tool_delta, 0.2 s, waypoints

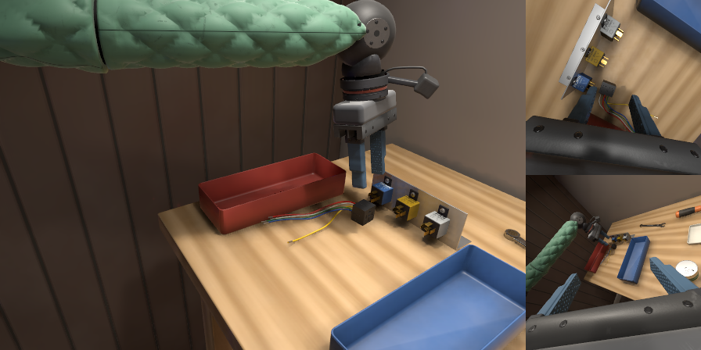R 148 47 15, 17 39 91, 83 43 -34, 110. L 168 278 520, 14 98 -13, -66 -1 -75, 52. Camera 373, 0 48 88, 100 0 0

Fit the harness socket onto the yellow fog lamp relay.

R500500499500500500500 L501500511498498514500
